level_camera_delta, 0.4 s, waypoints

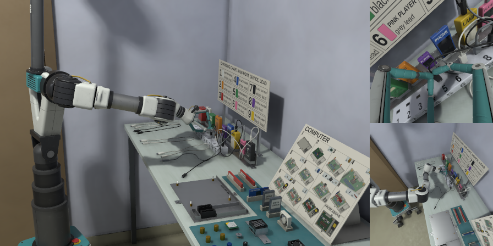R 164 735 2132, 84 51 20, -37 79 -49, 2, tips 0 -1 167, 13 2 168, -8 2 166. Base. Camera 796, 0 31 95, 100 -1 0

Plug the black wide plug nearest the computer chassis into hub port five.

R499520498499500501498t500506497i490500496m505499498 B500500500
